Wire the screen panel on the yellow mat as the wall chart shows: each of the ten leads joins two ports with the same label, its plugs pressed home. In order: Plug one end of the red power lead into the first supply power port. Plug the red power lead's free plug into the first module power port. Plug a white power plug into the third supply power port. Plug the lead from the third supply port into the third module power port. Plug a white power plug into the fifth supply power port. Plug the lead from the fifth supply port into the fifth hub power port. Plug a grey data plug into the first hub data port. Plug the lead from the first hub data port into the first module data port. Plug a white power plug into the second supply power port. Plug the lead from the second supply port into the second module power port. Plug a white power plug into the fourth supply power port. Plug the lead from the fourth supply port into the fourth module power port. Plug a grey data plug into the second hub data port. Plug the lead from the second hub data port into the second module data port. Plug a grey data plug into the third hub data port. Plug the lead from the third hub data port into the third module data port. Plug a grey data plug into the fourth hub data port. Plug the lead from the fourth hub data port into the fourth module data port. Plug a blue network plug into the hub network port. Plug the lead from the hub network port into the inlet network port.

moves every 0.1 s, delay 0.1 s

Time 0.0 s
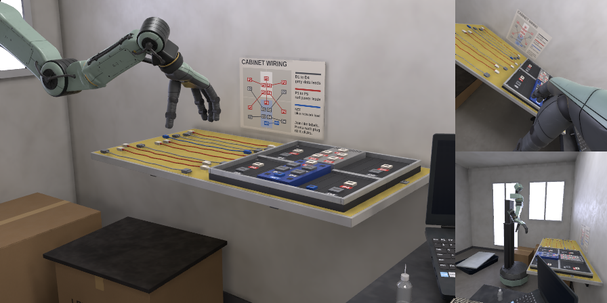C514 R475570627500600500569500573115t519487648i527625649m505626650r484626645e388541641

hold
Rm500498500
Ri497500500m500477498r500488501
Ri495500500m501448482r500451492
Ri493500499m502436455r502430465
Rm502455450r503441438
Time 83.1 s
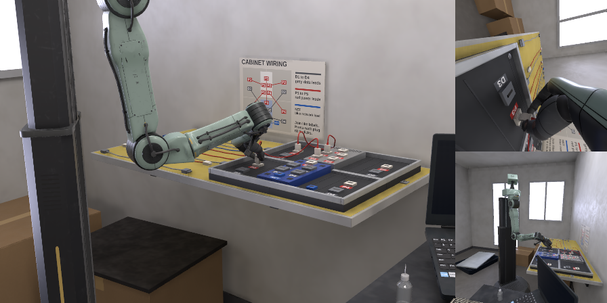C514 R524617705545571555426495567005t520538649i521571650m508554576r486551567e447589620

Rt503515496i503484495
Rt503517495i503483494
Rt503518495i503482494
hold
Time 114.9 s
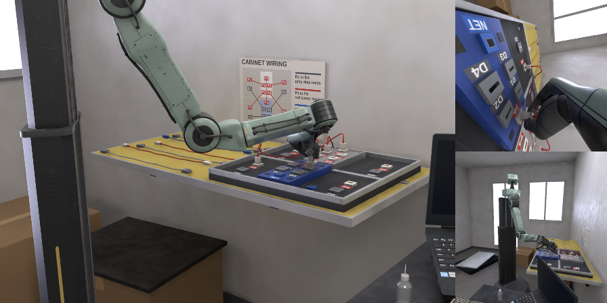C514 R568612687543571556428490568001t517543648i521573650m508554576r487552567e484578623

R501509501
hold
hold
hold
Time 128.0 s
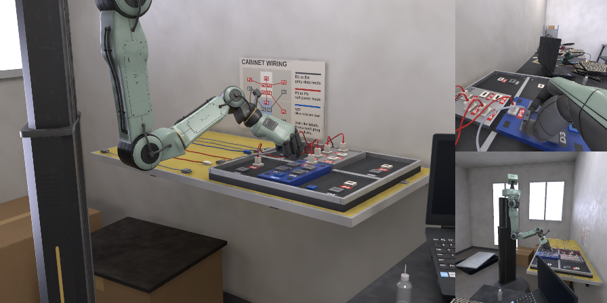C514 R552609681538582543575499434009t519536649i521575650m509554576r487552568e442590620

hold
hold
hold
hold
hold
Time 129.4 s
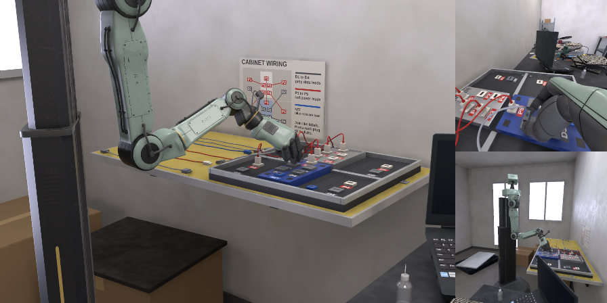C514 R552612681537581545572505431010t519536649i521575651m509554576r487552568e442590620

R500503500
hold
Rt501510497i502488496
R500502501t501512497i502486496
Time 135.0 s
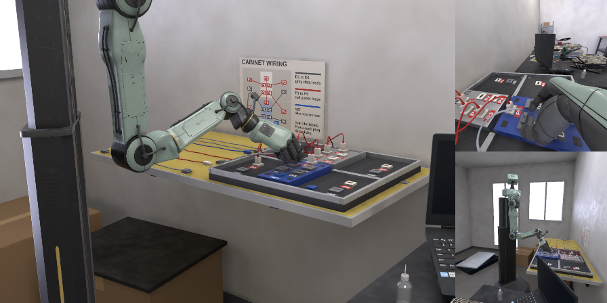C514 R550610678542578547572503431020t520529649i520583650m508553589r486548579e438590617

R489472500499492500500
R487474510498487500500
R488479515498484499500
R488484516499482499500
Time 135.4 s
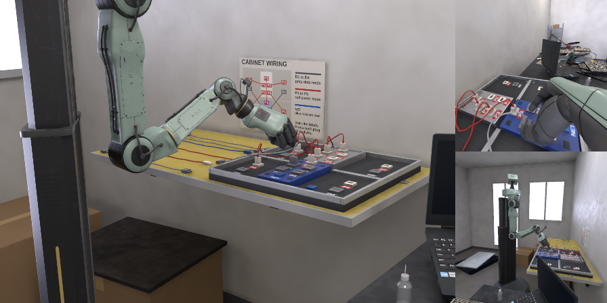C514 R545598680535578551581502442020t519529649i520583650m508553589r486548579e437590615

R488488516499481500500
R488490516499482500500
R487492517499482500500
R486494518499482500500
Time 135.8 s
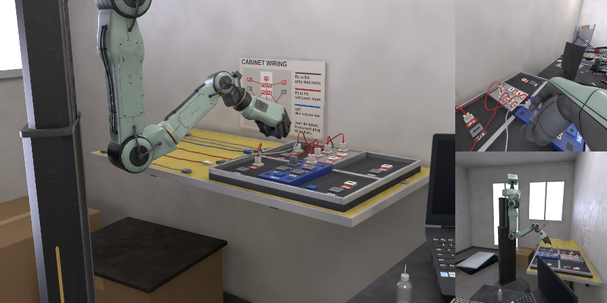C514 R538593687521580557594500466020t519529649i520583650m508553589r486548579e436590615

R486496518499482499500
R487497518499482499500
R486498519499482500500
R486500519498482500500
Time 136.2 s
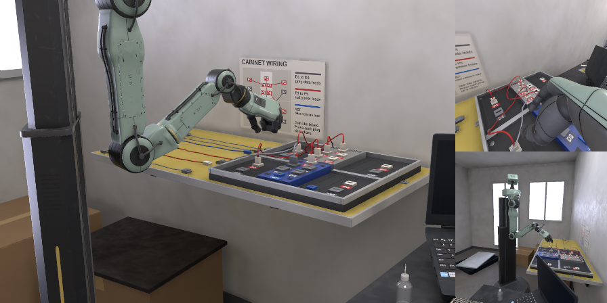C514 R531591696505581559600498493020t519529649i520583650m508553589r486548579e437590616

R486501519498482500500
R486501519499482500500
R486502519499482500500
R486503519499481500500
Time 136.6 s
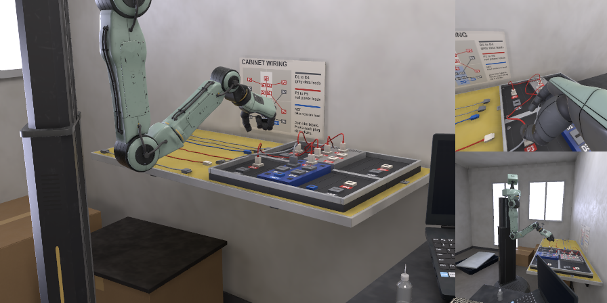C514 R524592704490583556598498521020t519529649i520583650m508553589r486548579e440590618

R487505519498482500500
R487506520498482500500
R486508519499482501500
R487510518499482500500
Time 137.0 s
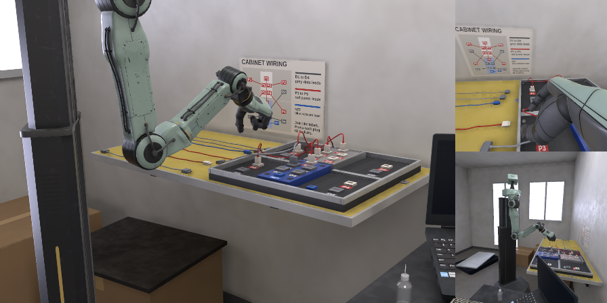C514 R518594713476584548588498547020t519529649i520583650m508553589r486548579e445589621

R488513517498482500500
R489515516499482500500
R491519513499484500500
R493522509499487500500
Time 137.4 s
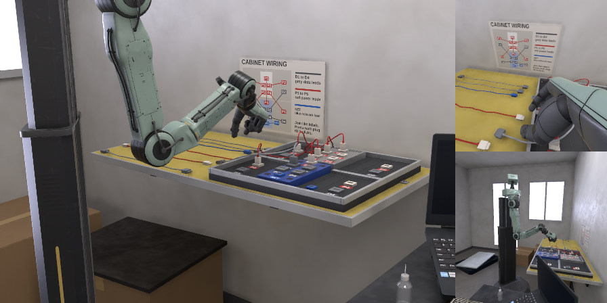C514 R512599719465585539574499567020t519529649i520583650m508553589r486548579e450589626

R495521506499492500500
R497517503500496500500
R498510501
R499505500
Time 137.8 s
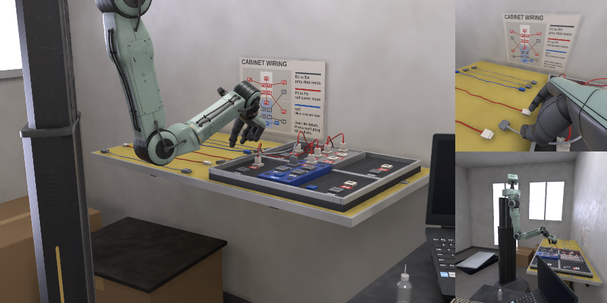C514 R509609722460586533563500577020t519529649i520583650m508553589r486548579e452588627

hold
hold
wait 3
R496503503499501500500
R492506506499502500500
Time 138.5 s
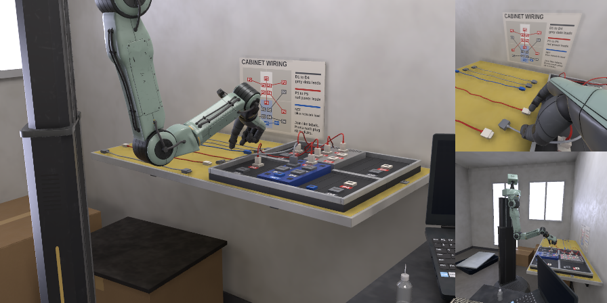C514 R509610722460586533564500577020t519529649i520583650m508553589r486548579e451588627

R486511510499505499500
R480515513499508498500
R476518516499509498500
R475521516498510498500
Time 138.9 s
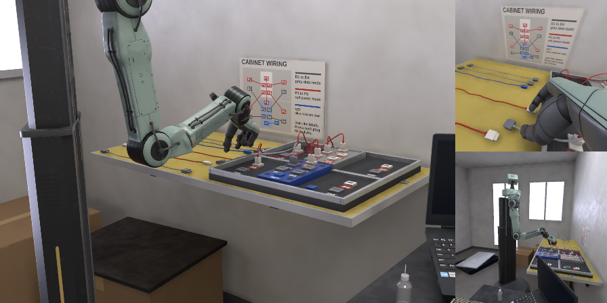C514 R505614725463587533568501573020t519529649i520583650m508553589r486548579e447589624

R481522513499508498500
R489520508500505499500
R495516503
R498511500500501500500
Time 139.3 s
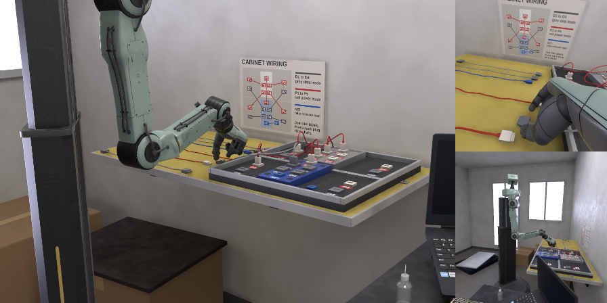C514 R496624732470588536577500564020t519529649i520583650m508553589r486548579e442590621

R500507500
R500505500
hold
R500502500t500501500
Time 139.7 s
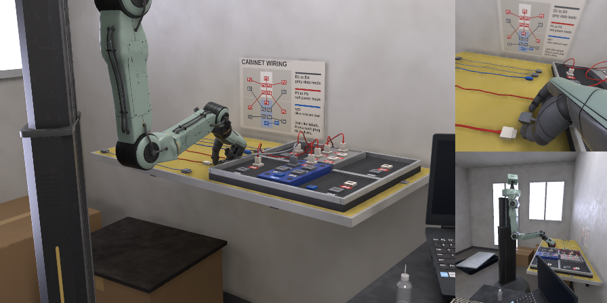C514 R495627732470588536578501563020t519528649i520583650m508553589r486548579e441590620

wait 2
Rt500503500i500497500
Rt499505500i500496500
Ri500496500
Rt499505500i500495500
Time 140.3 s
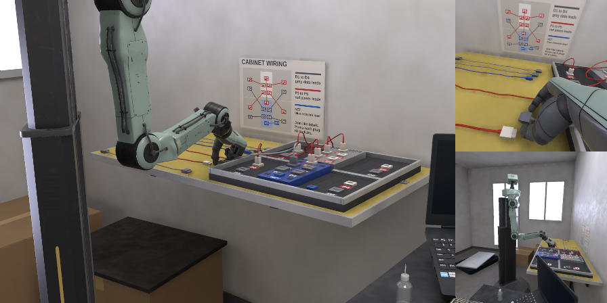C514 R495627732470588536578501563019t520529649i520582650m508553589r486548579e441590620

Rt499506500i500495500
Ri500495500
Rt500507499i501495500
Rt499508499i500495500
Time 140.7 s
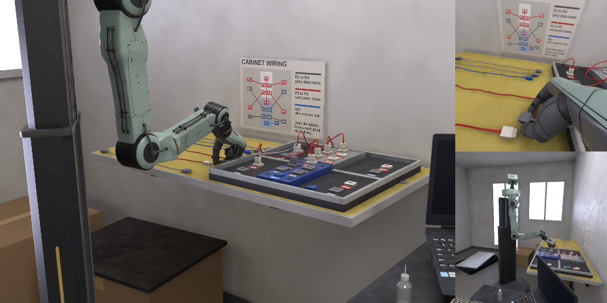C514 R495627732470588536577501563014t520531650i521576650m508553589r486548579e441590620

Rt499504499i500499500
Rt500510498i501493498m500500499r500500499
Rt500517495i502487495m500500496r500500497
Rt501521494i503483494r500500496
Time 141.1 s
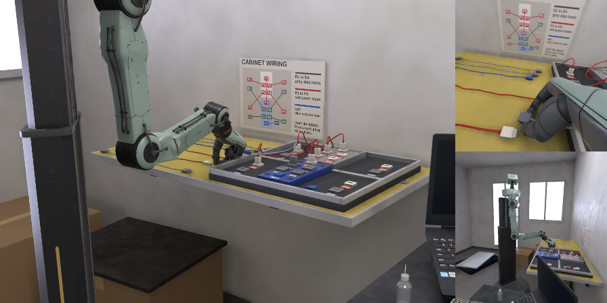C514 R495627732470588536578501563011t520533649i521573650m508553589r486548579e441590620

R501499500m500500496
R501493500m500500496r500500497
R501484501500499499500t501517495i502486495m500500496r500501497
R501475501500497497500t501511497i501491497m500500496r500501497
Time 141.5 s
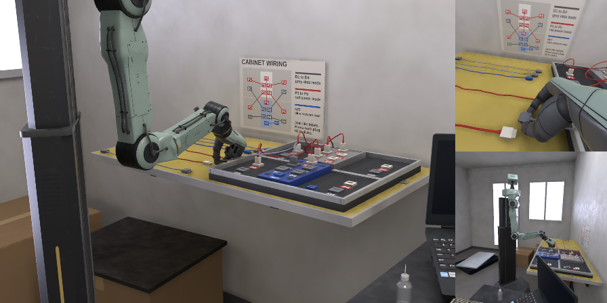C514 R495626732470588536578501563009t520535649i521573650m508553584r486548575e441590620

R504474500500493494500t501509498i501492498m500500496r500501497
R509479500499490490500r500501497
R513485501499488488500m500500497r500501497
R515489502500486487500m500501497r500501497
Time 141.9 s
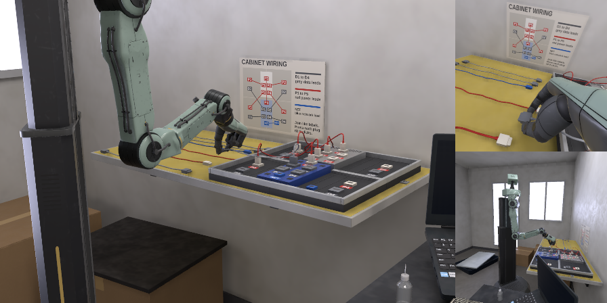C514 R498616732475591533571494570010t520535649i521574650m509553579r486550571e443589623

R516492501500486487500t501510498i501490497r500501498
R516494500499487487500t502512497i502488496
R516495500499487487500t502514497i502487496
R516496501500487487500t502515496i503485495
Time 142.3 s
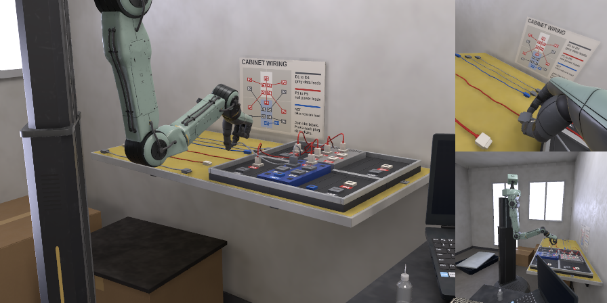C514 R505612732488595528552482583010t520535649i521574650m509554576r486551568e447589626

R517496501500487487500t502517496i503484495
R517496500499487487500t502519495i503482494
R516497500499486487500
R516497500500486487500
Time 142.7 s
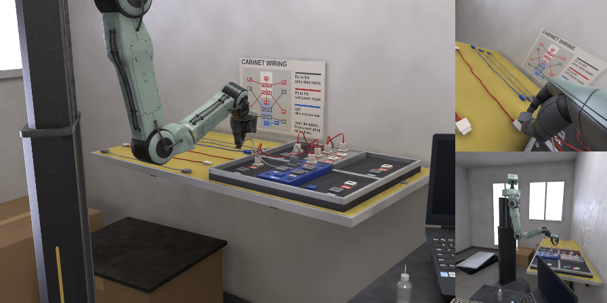C514 R512611733500596527533475591010t520535649i522573650m509554576r486551568e450588629

R516497500500487487500
R517498500499487487500
R517497500499487487500
R517498500499487487500
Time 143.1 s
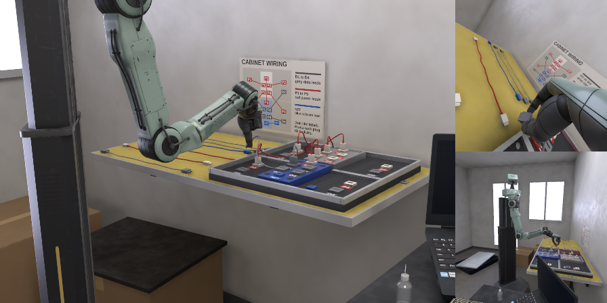C514 R521609733515595528504471596009t520535649i522573650m509554576r486551568e455587632

R517497500500487487500
R517498499499487487500
R517498500499486487500
R517498500499486487500
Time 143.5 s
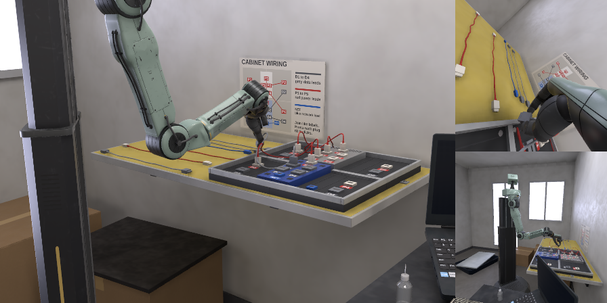C514 R529608733528591531479474594009t520535649i522573650m509554576r486551568e460586634

R517497499499487487500t501520494
R517498499500487488500
R517498499500487488500
R517497499499487487500
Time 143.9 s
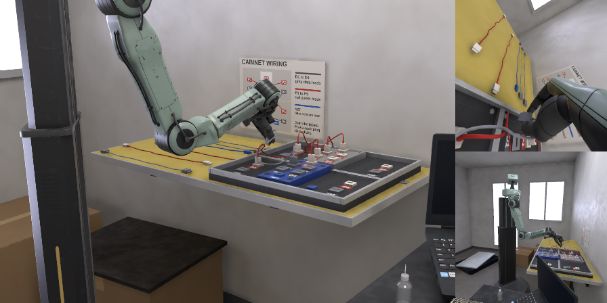C514 R536607733538585537458481589009t519535649i522573650m509554576r486551568e466584637

R518498500499487487500t502516495i502485495
R518501500499486487500t501511497i501490497r500501499
R517505501499487487500t501509498i501492498
R514513501499489489500
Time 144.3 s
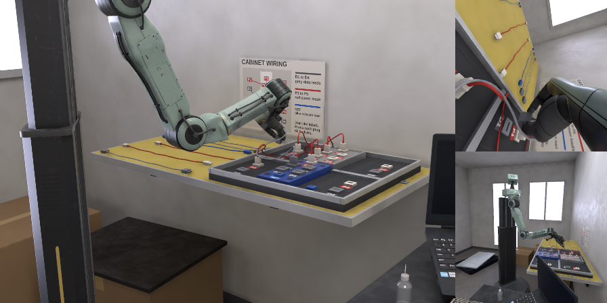C514 R544606733545577545438491578009t519535649i521574650m509554576r486551568e473581639

R511517502500492493500
R507518503500496496500
R503514503
R501507502
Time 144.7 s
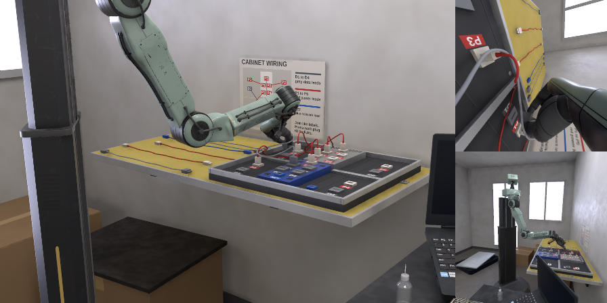C514 R550613734549570552426502567010t519535649i521574650m509554576r486552567e476579641

R500503501
hold
hold
hold
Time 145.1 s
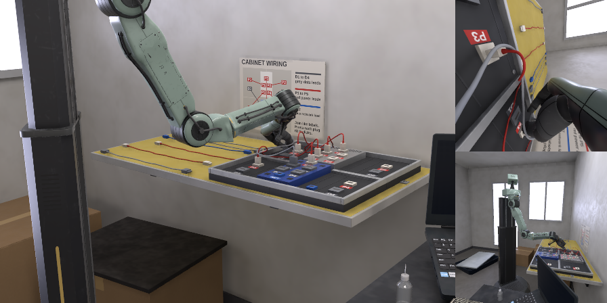C514 R551615735549570552426502567010t519535649i521574650m509554576r486552567e476579641

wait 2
R500500498501500503500
R500501498503500505500
R500502499
R500503499
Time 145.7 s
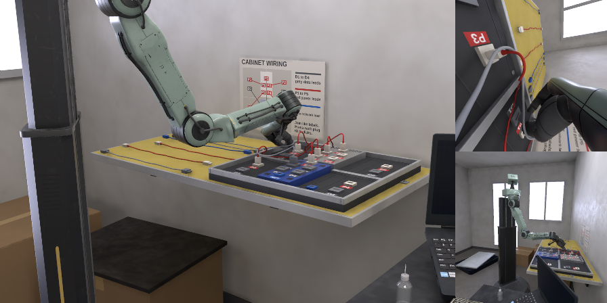C514 R551615735546571553426498567010t519535649i521574650m509554576r486552567e477579641

R500503499
R500503500500500501500
R500503500501501501500
R501503500501502501500
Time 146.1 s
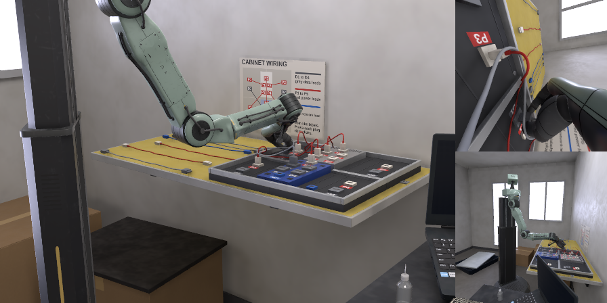C514 R550616734546571553426497567010t519535649i521574650m509554576r486552567e477579641

R501502500501501501500
Rt502511498i501489497
Rt502513497i502487496
Rt502515496i502485495
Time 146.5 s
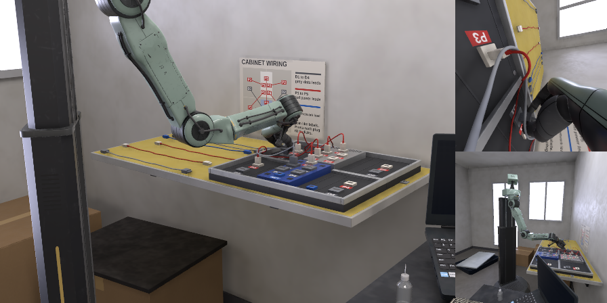C514 R551617735546571554427495568010t518536649i521575650m509554576r486552567e477579640

Rt503517496i503483495
Rt503518495i503482494
Rt503519495i503481494
Rt503519494
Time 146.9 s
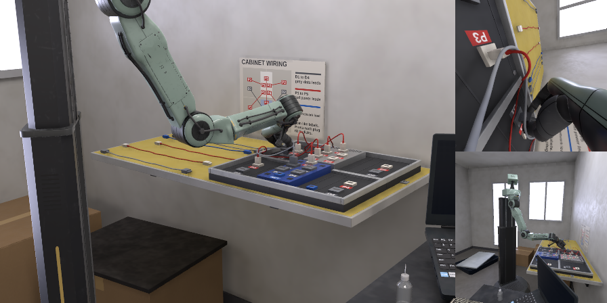C514 R551617735546571554427495568009t518536649i521574650m509554576r486552567e477579640

Rt503523493i503476492r500499501
Rt505535486i506465484m500500501
Rt506540482i508460480
R500502500500499499500t506541482i508459480
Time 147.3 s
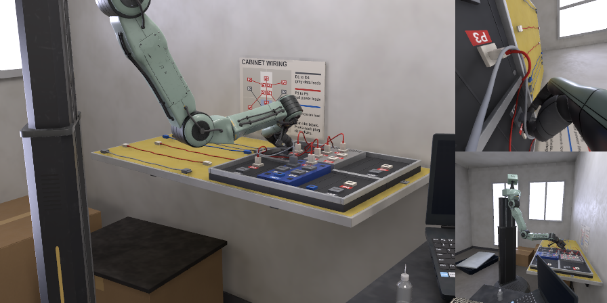C514 R551617735546571554427495568008t518537649i521574651m509554576r486552567e477579640

R500502500t506538484i507462482m500500499
R501504500503500501500t505531488i505467486r500501499
R502506500505502504500t507536486i507463484
R502508499t508539483i507460480
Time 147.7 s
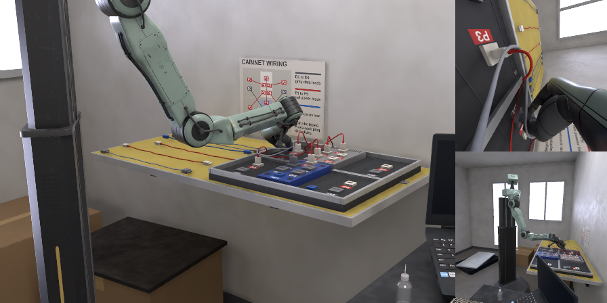C514 R551617735545570556427494568007t516538648i522574651m509554576r486551568e477579640

R502511499t509541482i507458479
Ri508457479
hold
Rt511539483
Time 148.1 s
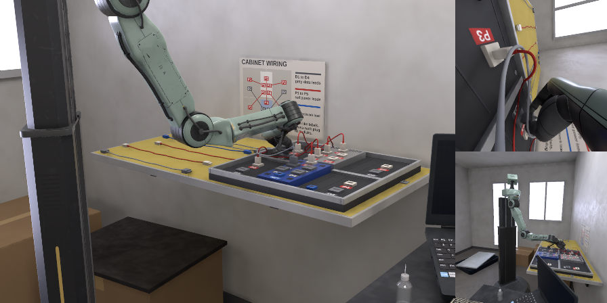C514 R551618735545569557428490569006t513540647i521575651m509554576r486552567e477579639

hold
R501506501497499499500
R501504501496498497500
R501503501496498496500
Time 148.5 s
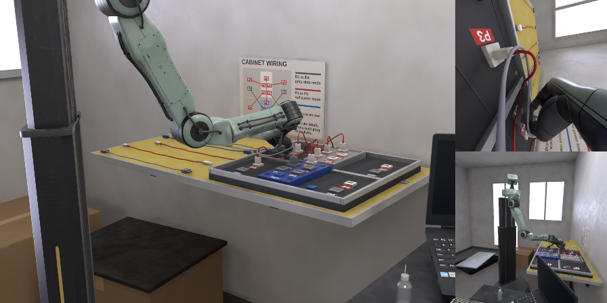C514 R550618735545569556428491569005t512540647i521576651m509554576r486552567e477579640

R500502500496498497500
R501502500
hold
hold
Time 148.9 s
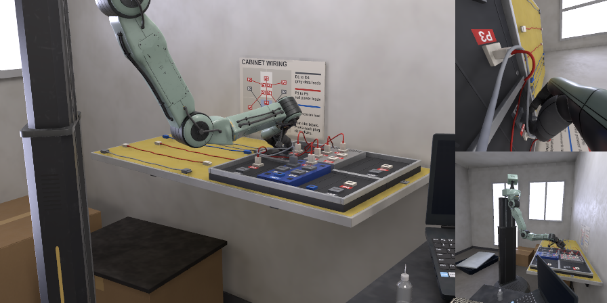C514 R550618735547570554426497567006t514540647i521576651m509554576r486552567e476579640

R501501499
R501499500
R501497500
R500496500
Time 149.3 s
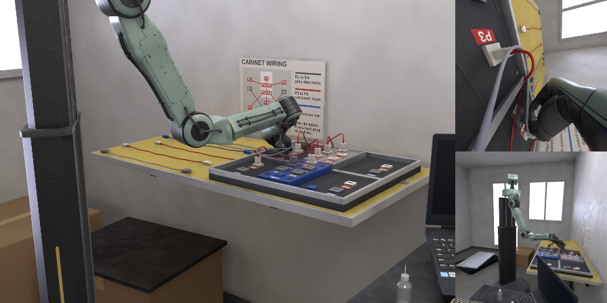C514 R550618735546570554426497567006t514540648i521576651m509554576r486552567e476579640

R500495500
R500493499
R500494499502500501500
R500499499503501503500t509537484i507458480
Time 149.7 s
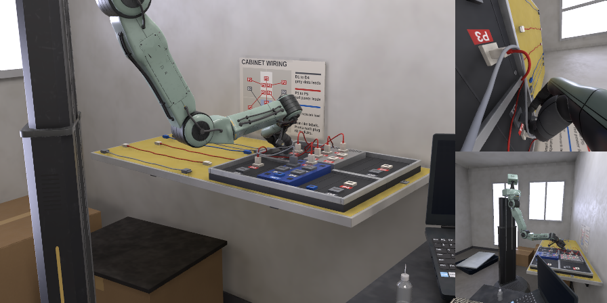C514 R550616735546570554426497567006t514540648i522575651m509554576r486552567e477579640

R501501499504502504500t508530489i505465485m500500499
R501501499504502504500t507523493i504472490m500501498r500501499
R501501499504502504500t506519495i502476492r500500499
R501501498504502504500m499500500
